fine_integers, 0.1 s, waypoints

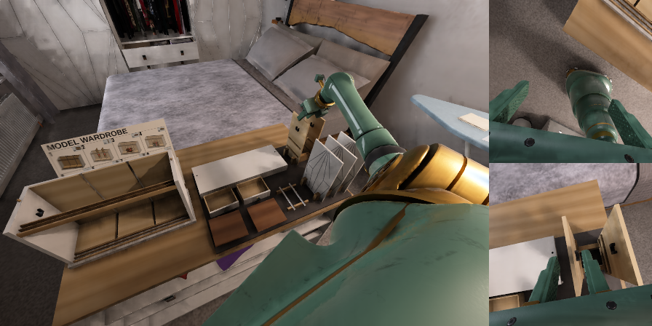R 425 -703 1049, 51 -18 -84, -33 -94 0, 32. L 390 269 1133, 0 0 -100, 0 -100 0, 110. Base. Head -43 46. Camera 93 -55 1482, 51 -47 -72, -68 -73 0
42469,-70288,104913,28872,-4869,8519,3156,38969,26913,113304,31394,-14,28,11000,0,0,0,-7490,8059

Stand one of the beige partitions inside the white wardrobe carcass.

42511,-70297,103406,28961,-4954,8630,3156,38979,26903,113348,31418,-15,-19,11000,-8,10,10,-7470,8069
